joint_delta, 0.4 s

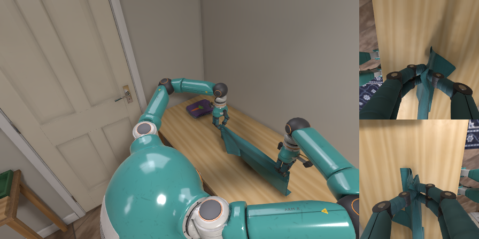R joints 118 73 -79 108 106 -89 -118, 482 -194 970, 0 0 -100, -100 2 0, 0, tips 0 -13 144, 12 1 145, -12 1 146. L joints 118 72 -78 107 -75 90 61, 483 190 970, 0 0 -100, 100 -2 0, 0, tips 0 20 143, 12 5 144, -12 4 143. Torso joints 406. Base. Camera -81 -427 1654, 37 72 -59, 84 -53 -12

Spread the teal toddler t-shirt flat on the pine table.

R516503494497510494498500t500527484i500481489m500477487 L509500504495508510499500t500476490i500517489m500515491 T499 B500500500
